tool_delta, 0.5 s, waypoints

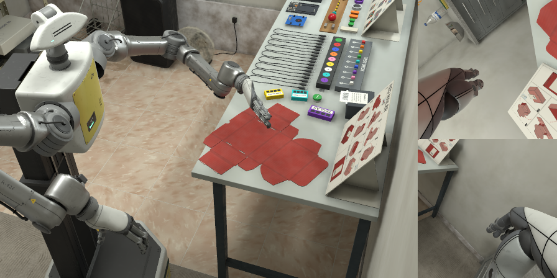R -286 1120 844, 0 100 0, 99 0 -13, 104, tips 9 -10 133, 25 112 135, 7 113 135, -11 113 131. L 202 1149 1456, 97 5 -23, 24 -16 96, 38, tips 30 -104 101, 29 -152 109, 5 -166 110, -19 -157 105. Base. Camera 2240, -3 67 74, 100 4 0

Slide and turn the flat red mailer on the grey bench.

R500499499500500500500 L707635428456598453499t500500500i500498496m500500500r500500500 B500500500
